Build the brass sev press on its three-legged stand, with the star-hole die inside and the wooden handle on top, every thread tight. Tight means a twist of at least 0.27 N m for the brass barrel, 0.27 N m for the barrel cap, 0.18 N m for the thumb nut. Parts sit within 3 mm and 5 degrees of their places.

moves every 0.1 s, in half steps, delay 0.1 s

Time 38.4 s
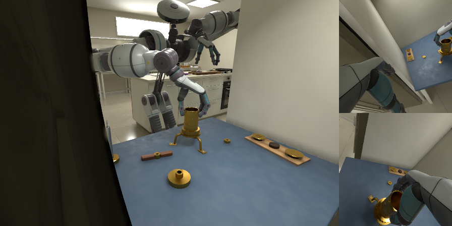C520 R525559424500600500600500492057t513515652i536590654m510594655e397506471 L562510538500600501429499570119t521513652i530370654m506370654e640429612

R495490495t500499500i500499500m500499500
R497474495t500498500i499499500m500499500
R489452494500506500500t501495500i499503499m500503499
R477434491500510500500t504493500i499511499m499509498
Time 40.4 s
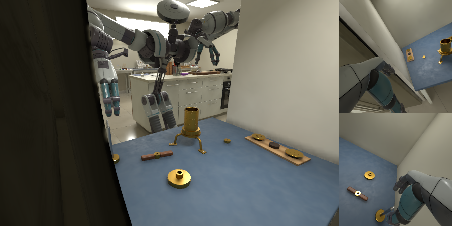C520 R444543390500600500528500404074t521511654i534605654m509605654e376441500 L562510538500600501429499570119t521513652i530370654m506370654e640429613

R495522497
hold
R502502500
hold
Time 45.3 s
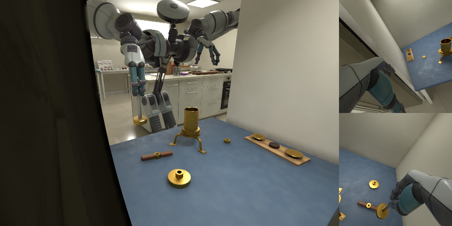C520 R475526402500600499516499401000t524547652i534565654m509566654e378447495 L562510537500600501429499570119t521513652i530370654m506370654e640429612

R585446534502508500500
R585460534502506500500e530554447
R573476530502506500500e530568447
R555486522500506500500e526562456
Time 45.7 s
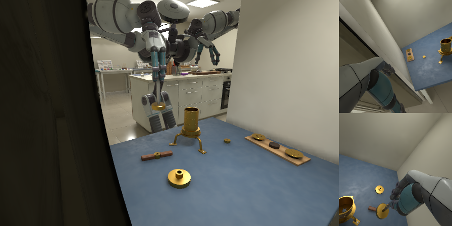C520 R492517409500600500510500401000t524547652i534565654m509566654e383458484 L562510537500600501429499570119t521513652i530370654m506370654e640429612

R539494517500504500500e524518472
R536490516500502500500e528464485
R539494520500502500500e539428492
R546494522500504500500e546414493
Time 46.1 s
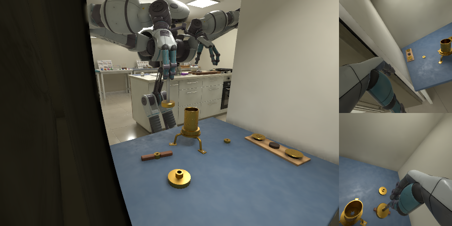C520 R500516413500600500507500400000t524547652i534565654m509566654e390454480 L562510537500600501429499570119t521513652i530370654m506370654e640429612

R562494525500506500500e560414488
R573496530500506500500e573418483
R581500533500506498500e582430479
R581498533500508498500e585444477
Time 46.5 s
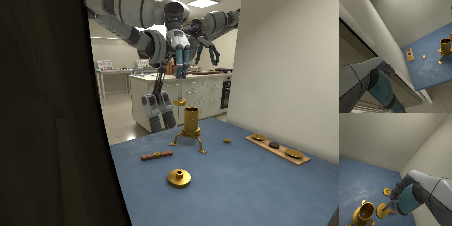C520 R515516419500600500503500400000t524547652i534565654m509566654e405436476 L562510537500600501429499570119t521513652i530370654m506370654e640429612

R566504528e572462480
R537514516500504500500e546484485
R511514504e516498493
hold
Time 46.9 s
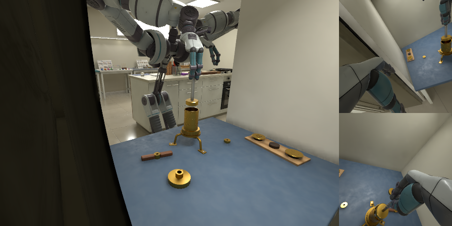C520 R525519423499600500499500400000t524547652i534565654m509566654e416431473 L563510538500600501429499570119t521513652i530370654m506370654e640429612

hold
R500496502
hold
hold
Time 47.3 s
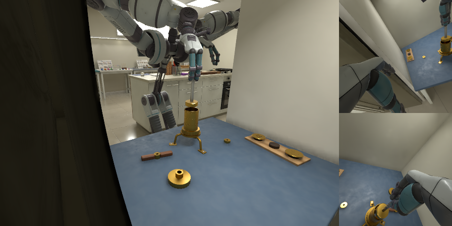C520 R525519423500600500500500400000t524547652i534565654m509566654e416431473 L562510537500600501429499570119t521513652i530370654m506370654e640429612

hold
hold
hold
hold
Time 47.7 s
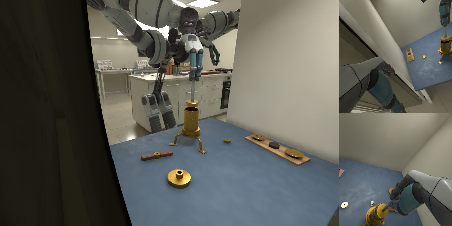C520 R525519422500600500500500400000t524547652i534565654m509566654e416431473 L562510537500600501429499570119t521513652i530370654m506370654e640429612

hold
R500496502
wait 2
R499508506492500500500
R500520510485500501500
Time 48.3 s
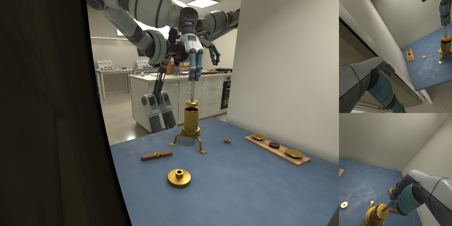C520 R525519423500600499499499400000t524547652i534565654m509566654e416431473 L562510537500600501429499570119t521513652i530370654m506370654e640429612

R500526508
R502530502496500499500
R500542500
R500558502
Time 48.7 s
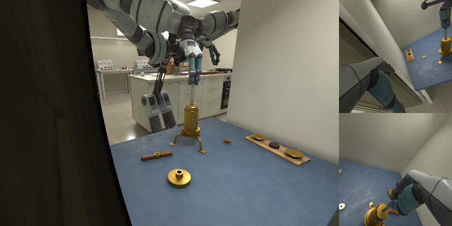C520 R525526424500600493500493400000t524547652i534565654m509566654e418433471 L562510538500600501429499570119t521513652i530370654m506370654e640429612

R500566502
R500568500
R500560500
R500550502
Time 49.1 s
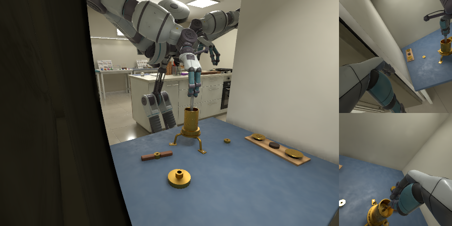C520 R525540424500600493500493400000t524547652i534565654m509566654e422437467 L562510537500600501429499570119t521513652i530370654m506370654e640429612

R500534502
R500522502
hold
R500500500
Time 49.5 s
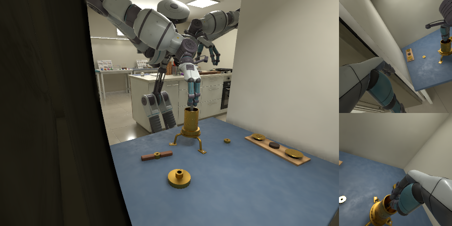C520 R525548424500600493500493400000t524547652i534565654m509566654e424439465 L562510537500600501429499570119t521513652i530370654m506370654e640429612

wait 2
Rt500520492i497490495m499490495
Rt499506498i500503500m500504500
R500496502t497477503i502527503m501527503
R500494502t497457502i502543502m502542502
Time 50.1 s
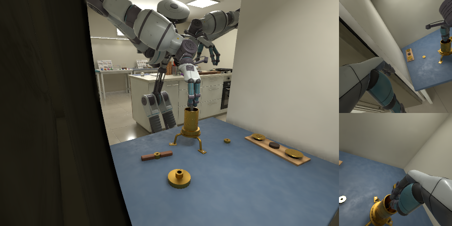C520 R525548424500600493500493400001t524547652i535568655m509569654e424439466 L562510537500600501429499570119t521513652i530370654m506370654e640429612

R500496500t499457501i501539500m500543500
R500494500t500472498i497522498m499525498
R500482500t500489498i497511498
R500466500i498505499
